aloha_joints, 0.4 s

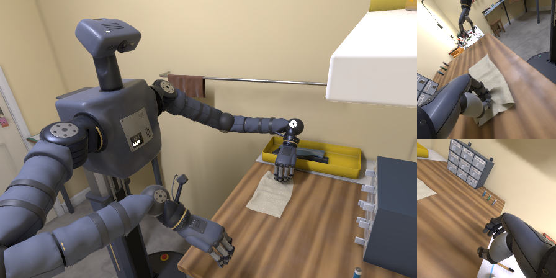R joints 66 64 -88 134 26 -63 84, 462 -178 215, 13 17 -98, 99 4 13, 34, tips 15 23 124, 21 71 125, 4 71 125, -12 72 121, -28 74 109. L joints 44 37 -30 63 89 -97 -84, 544 291 148, -7 -7 -99, 7 99 -8, 0, tips 15 -44 121, 21 -57 124, 4 -55 123, -13 -54 122, -27 -56 109. Torso joints 757. Base. Camera 670 -590 768, -40 81 -44, 91 41 -8
[0.775, 0.653, -0.521, 1.102, 1.547, -1.688, -1.463, 0.00, 0.015, -0.044, 0.121, 0.021, -0.057, 0.124, 0.004, -0.055, 0.123, -0.013, -0.054, 0.122, -0.027, -0.056, 0.109, 1.157, 1.122, -1.538, 2.342, 0.454, -1.100, 1.472, 0.35, 0.015, 0.023, 0.124, 0.021, 0.071, 0.125, 0.004, 0.071, 0.125, -0.012, 0.072, 0.121, -0.028, 0.074, 0.109, 0.757, 0.000, 0.000, 0.000]

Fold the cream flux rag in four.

[0.772, 0.650, -0.522, 1.106, 1.545, -1.685, -1.458, 0.00, 0.018, -0.064, 0.112, 0.020, -0.043, 0.119, 0.004, -0.051, 0.122, -0.013, -0.053, 0.122, -0.027, -0.054, 0.109, 1.157, 1.121, -1.538, 2.341, 0.455, -1.100, 1.472, 0.35, 0.015, 0.023, 0.124, 0.021, 0.071, 0.125, 0.004, 0.071, 0.125, -0.012, 0.072, 0.121, -0.028, 0.074, 0.109, 0.757, 0.000, 0.000, 0.000]
